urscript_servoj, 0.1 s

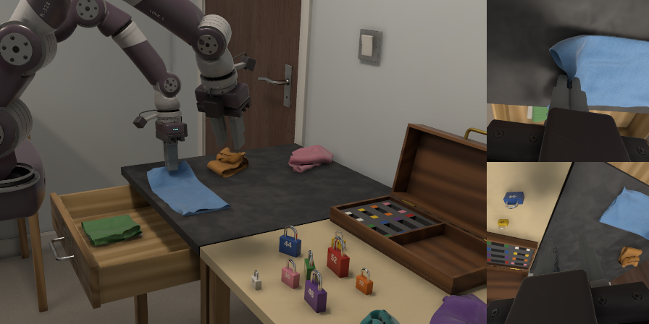R joints 24 24 -5 104 22 48 109, 485 -307 1053, 28 18 -94, -56 83 0, 29. L joints -10 45 3 94 9 37 3, 502 87 874, 0 -10 -100, 0 -100 10, 5. Torso joints 676. Base. Camera -1 -1281 1363, 45 84 -31, 89 -46 2
servoj([0.4135, 0.4172, -0.0898, 1.8194, 0.3858, 0.8427, 1.8998]) # right
rq_move(176) # right
servoj([-0.1786, 0.7896, 0.0511, 1.6451, 0.1627, 0.6392, 0.0475]) # left
rq_move(242) # left
set_torso([0.676])
set_base([0.000, 0.000, 0.0000])

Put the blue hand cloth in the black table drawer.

servoj([-0.1928, 0.7495, 0.0319, 1.6465, 0.1514, 0.6991, 0.0755]) # left
rq_move(255) # left
set_base([0.000, 0.000, 0.0001])
